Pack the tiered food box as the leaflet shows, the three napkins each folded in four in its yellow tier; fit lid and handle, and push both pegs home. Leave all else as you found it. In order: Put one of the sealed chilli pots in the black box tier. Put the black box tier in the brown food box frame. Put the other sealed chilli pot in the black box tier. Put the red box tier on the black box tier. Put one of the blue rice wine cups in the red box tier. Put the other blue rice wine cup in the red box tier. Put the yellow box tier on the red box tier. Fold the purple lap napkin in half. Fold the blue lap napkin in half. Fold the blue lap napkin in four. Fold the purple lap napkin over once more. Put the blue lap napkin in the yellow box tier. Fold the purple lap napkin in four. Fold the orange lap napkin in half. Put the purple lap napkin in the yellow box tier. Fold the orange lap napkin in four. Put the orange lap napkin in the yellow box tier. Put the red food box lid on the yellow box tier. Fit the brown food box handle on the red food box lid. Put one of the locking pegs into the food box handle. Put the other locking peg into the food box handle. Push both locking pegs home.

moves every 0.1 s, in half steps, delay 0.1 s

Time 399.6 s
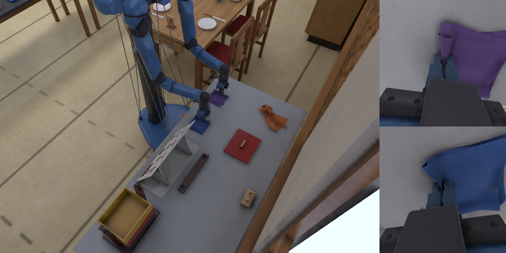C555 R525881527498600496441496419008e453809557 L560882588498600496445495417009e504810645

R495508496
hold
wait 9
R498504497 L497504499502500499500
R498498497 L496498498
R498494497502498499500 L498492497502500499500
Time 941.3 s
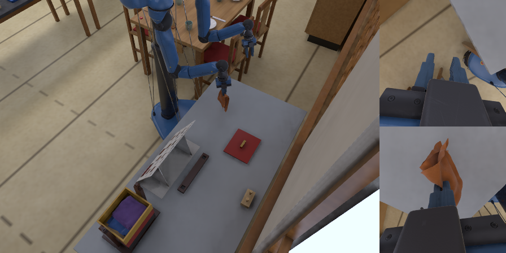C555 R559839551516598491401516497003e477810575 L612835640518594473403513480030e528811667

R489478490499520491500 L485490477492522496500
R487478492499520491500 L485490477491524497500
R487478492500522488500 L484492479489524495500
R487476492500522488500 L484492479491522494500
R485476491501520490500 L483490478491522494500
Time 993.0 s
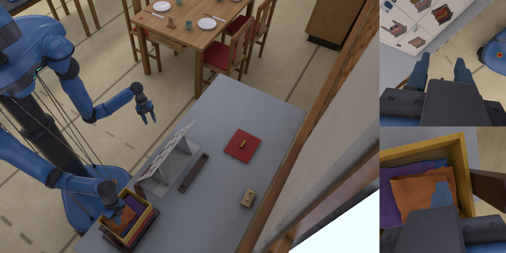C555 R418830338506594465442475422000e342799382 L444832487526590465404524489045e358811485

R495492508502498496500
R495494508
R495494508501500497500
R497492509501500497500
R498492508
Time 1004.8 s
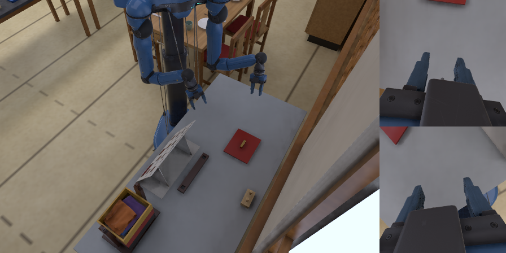C555 R518831519532593480411521459070e436811564 L610832544499590456418524551045e542811595

hold
hold
R497502501 L497502501
R500512500e500512500 L500512500e500512500
R501528498e503530499 L501528498e502530501
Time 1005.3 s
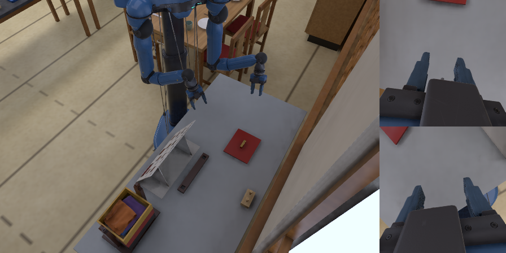C555 R518831519532593480411521459070e436811564 L610832544499590456418524551045e542811595

R501540498e500542500 L501540498e500540500
R500548500e497542501 L500548500e497542501
R499550502e495542502 L499550502e496542501
R499546502e497542501 L499546502e497542501
R500540500e500540500 L500540500e500540500
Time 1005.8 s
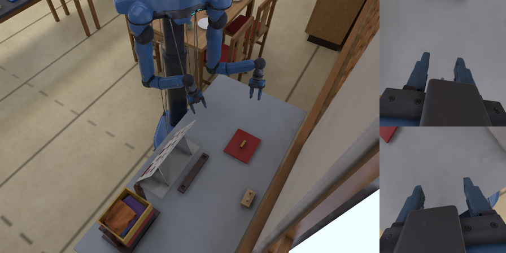C555 R518843519531593480411521459070e435821564 L610844544499590456418524551045e542821596

R500538500e500540500 L500536500e502540501
R500540500e500540500 L503540499e500540500
R500538500e500540500 L503540499e500540500
R500538500e500540500 L500538500e500540500
R500534500e503540499 L497532501e503540499
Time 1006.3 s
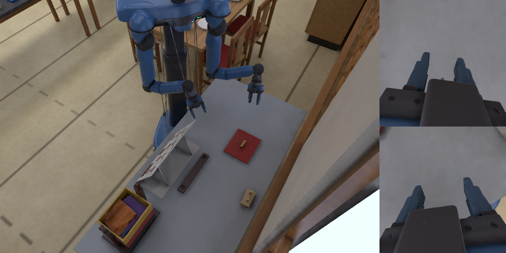C555 R518854519532593480411521459070e435832564 L611855544499590456418524551045e542833595

R500522500e505536498 L497520501e505536498
L500508500
hold
hold
hold
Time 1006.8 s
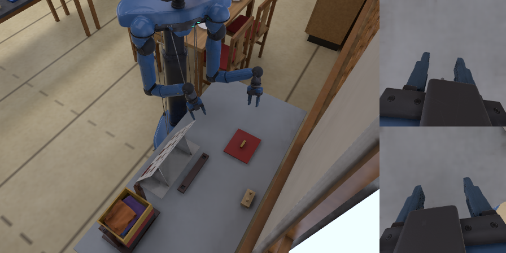C555 R519859519532593480411521459070e436839564 L611860544499590456418524551045e542839595

hold
R511500493498496499500 L500500500
R526502486496494501503
R539502478496490501500
R550502471494488500504
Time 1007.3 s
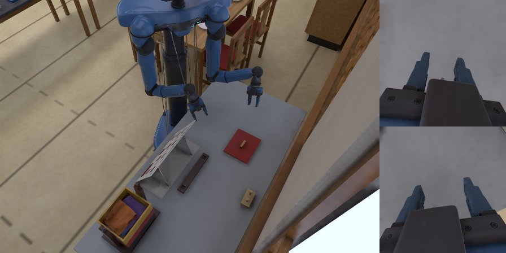C555 R522859517532592479413520455071e438839563 L610860544499590456418524551045e542839595

R556500466491486501500
R561500464491484501500
R564500463492484499500
R564500463492484499504
R564502463491484501500
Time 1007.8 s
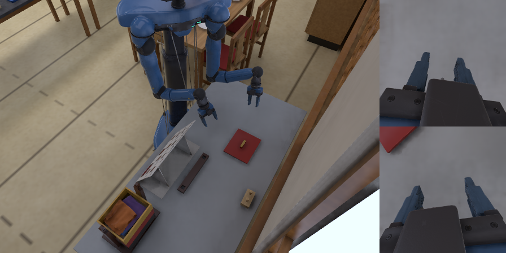C555 R540860506535591477421515441078e455837554 L610860544499590456418524551045e542839595

R564502463489484501500
R564502463490484499500
R562502462492486499500
R562506462492486499500
R562510462492486499503
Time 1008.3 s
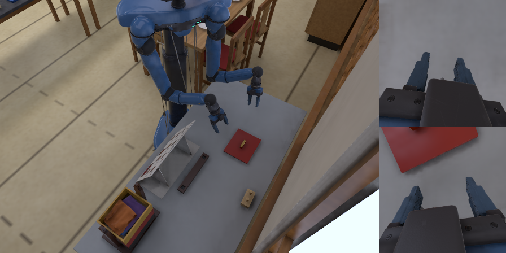C555 R556861496537589475430510430078e466834548 L610860544499590456418524551045e542839595

R561514464491488501500
R561514464491488501500
R561516464492488499500
R559516463494488500500
R554516466494488500500
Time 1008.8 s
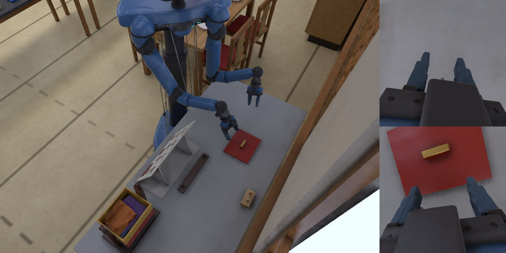C555 R573865485540588473439504421081e480827540 L610860544499590456418524551045e542839595

R548514470494490500500
R537510477494492498500
R527506482496494499500
R514504490
R505500498
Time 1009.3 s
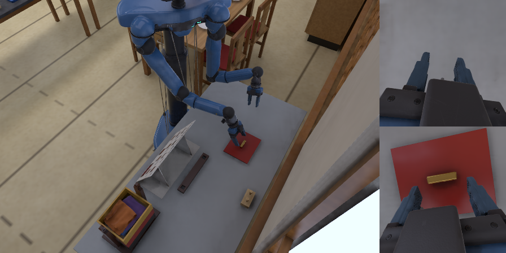C555 R584868478542587473445500416081e490818533 L611860544499590456418524551045e542839595

hold
hold
R500502500
R503506499
R504508499
R505508498
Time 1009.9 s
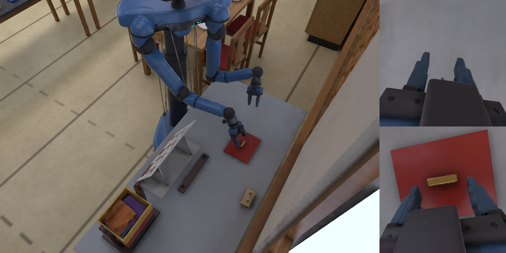C555 R585869478542587473445500416081e491818533 L610860544499590456418524551045e542839595

R505508498
R503508497
R503508497
R505508498
R505508498
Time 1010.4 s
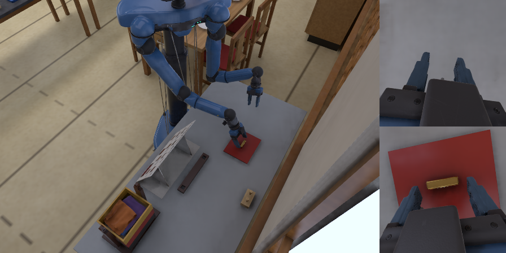C555 R586872477542587473445500416081e492816532 L610860544499590456418524551045e542839595

R505508498
R503510497
R503510497
R505508498
R505508498
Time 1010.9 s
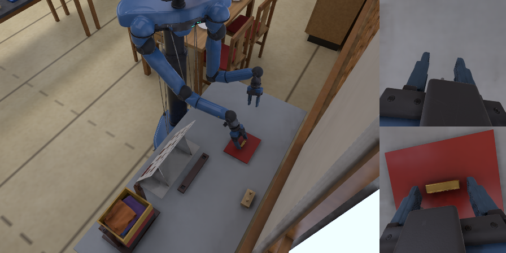C555 R588874476542587473445500416081e494815531 L610860544499590456418524551045e542839595

R505508498
R503508499
R503506499
R503506499
R503502499
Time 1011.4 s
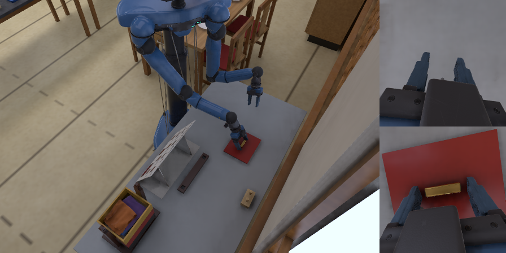C555 R589877475542587473445500416081e496813530 L610860544499590456418524551045e542839595

R500502500
R500502500
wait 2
R500502500500500500460
R500502500500500500460
R500502500500500500460
R500502500500500500460
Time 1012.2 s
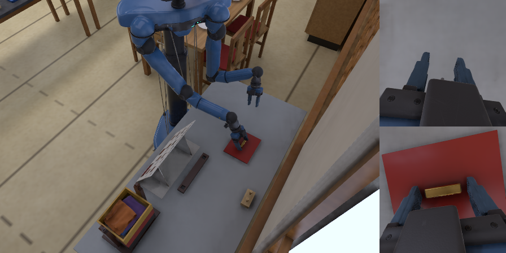C555 R589877475542587472445500416079e496812530 L610860544499590456418524551045e542839595

R500502500500500500460
R500502500500500500490
R500502500500500500490
R500502500500500500490
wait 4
R500500500
R500496500
R500492500
R500486500
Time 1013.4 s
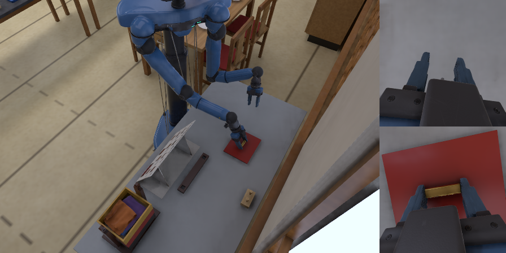C555 R589877475542587473445500416060e496813530 L611860544499590456418524551045e542839595

R497482501498502499500
R495478502
R491472508500500500500
R488470511
R483472513
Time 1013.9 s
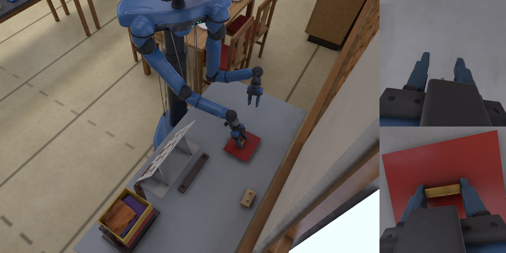C555 R588872476541587472444500417060e494815532 L611860544499590456418524551045e542839595

R480472516
R469478521
R459484526
R451492532
R446498534
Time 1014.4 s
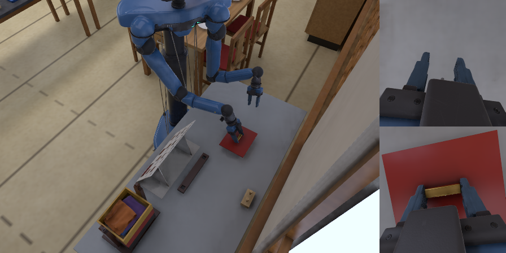C555 R580866481542587472445500417060e486822536 L611860544499590456418524551045e542839595

R443500536
R445500536
R446500534
R446500534
R443500536
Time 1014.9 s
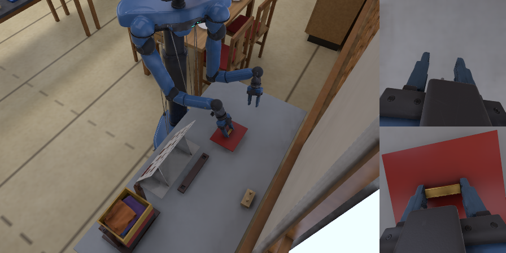C555 R564866492542587472445500417060e469833546 L611860544499590456418524551045e542839595

R443500536
R445500536
R446500534
R446500534
R445498536
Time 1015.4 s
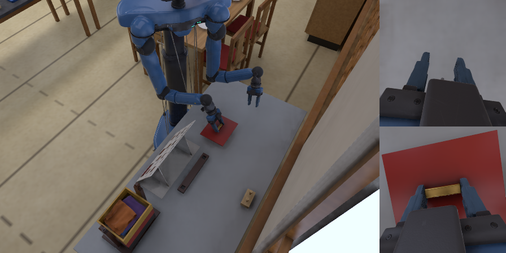C555 R550866501542587472445500417060e457837553 L610860544499590456418524551045e542839595

R445498536
R443500536
R444500534
R446498534
R445500536
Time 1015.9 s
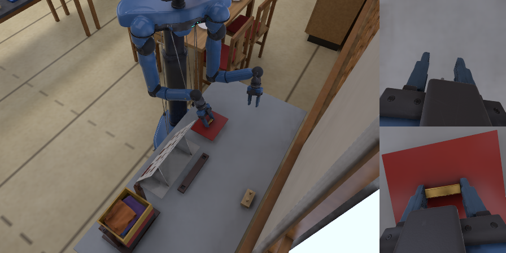C555 R535866511542587472445500417060e442839561 L610860544499590456418524551045e542839595

R445500536
R446498534
R446498534
R449500531
R456500529
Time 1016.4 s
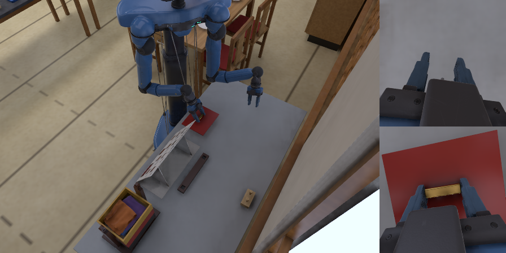C555 R518866522542587472445500417060e422837570 L610860544499590456418524551045e542839595

R464498524
R473498516
R487500508
hold
R500498500
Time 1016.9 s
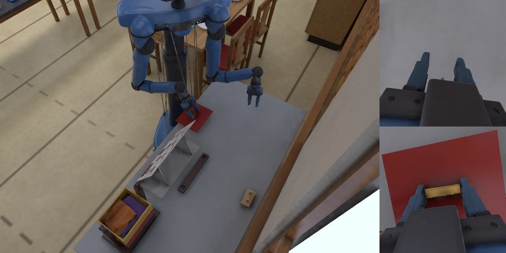C555 R511866527542587472445500417060e415835572 L610860544499590456418524551045e542839595

hold
L498500499
L491500490
L482500479501500503500
L471500467
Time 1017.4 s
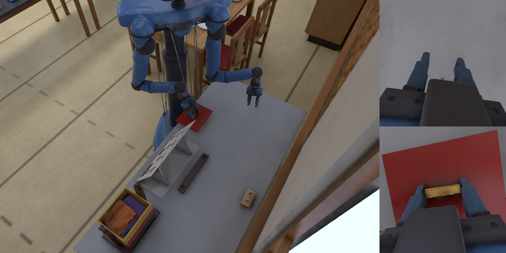C555 R511866527541587472445500417060e415835572 L609860542499590457418524551045e542839595

L466500459501502504503
L459502452501502504500
L454502448501502504504
L453502446501502504500
L453502446500500506500
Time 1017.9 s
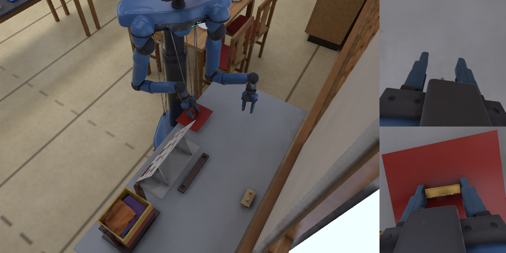C555 R511866527541587472445500417060e415835572 L597861528494591458418519553049e541839596

L453504446500500506500
L453502446502502505503
L453502446502502505500
L455502447500502506500
L455502447500502506500
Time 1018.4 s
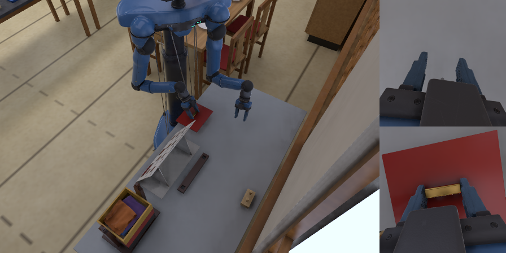C555 R511866527541587472445500417060e415835572 L585862515490591460417515554052e543839595

L453502446500502506503
L453502446501500504500
L455502447502500505500
L455502447502500507500
L453502446502502507500
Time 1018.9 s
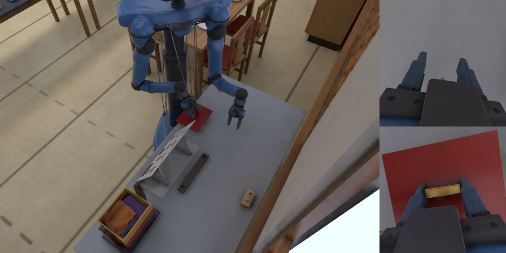C555 R511866527541587472445500417060e415835572 L571863500485591462417509555055e546839589

L455500447502502507500
L455500447502500507503
L455502447502500507500
L455502447502500505504
L454500444502500505500
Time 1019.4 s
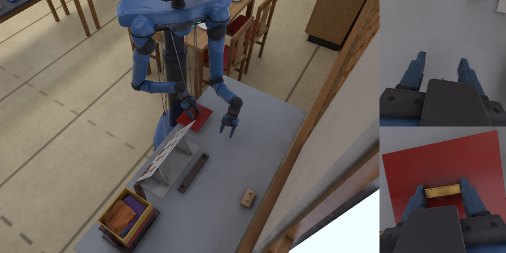C555 R511866527541587472445500417060e415835572 L557864483479591465417502555059e548837576

L454500444502500507500
L455500447502500507500
L455502447502500505500
L455502447502500505500
L455500447502500507503
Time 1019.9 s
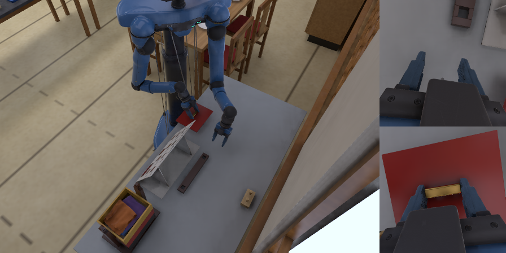C555 R511866527541587472445500417060e415835572 L544864468474591468417496555059e547833563

L458500450502500507500
L464500456502500505500
L471500467
L479500476501500503500
L488498485
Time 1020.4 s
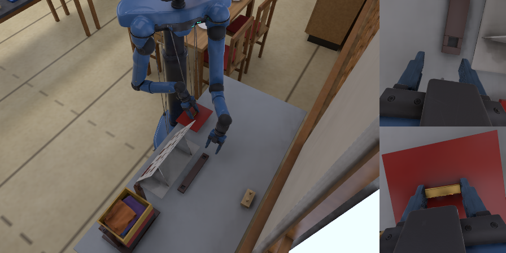C555 R511866527541587472445500417060e415835572 L535865457471591470417491555062e546829553

hold
hold
hold
hold
L493502496
L487504487498500499500
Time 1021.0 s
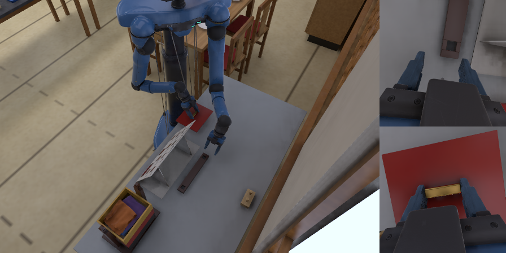C555 R511866527541587472445500417060e415835572 L534865456470590470417491555062e545828552

L479506480
L475506475
L472508471498498499500
L469510468
L469510468499500497500
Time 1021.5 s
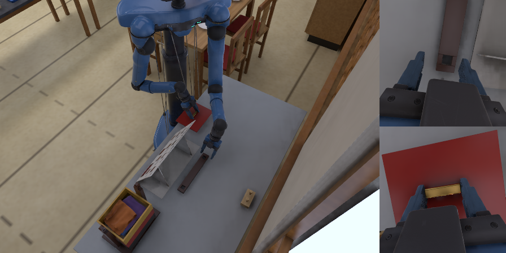C555 R511866527541587472445500417060e415835572 L527867450471590468417492555062e543826548

L469508468
L467510467
L467510466498498499497
L471510469
L474512472499500497500
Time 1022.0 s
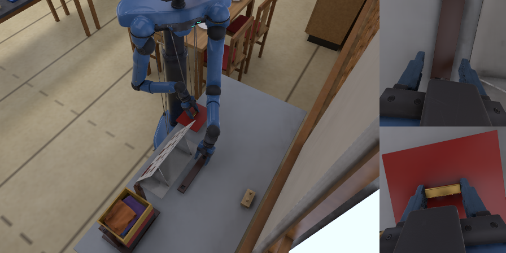C555 R511866527541587472445500417060e415835572 L518870440472590467416494554062e539820540

L477512473499500497500
L481512476
L484512480498500499500
L487510483
L489506488498500499500
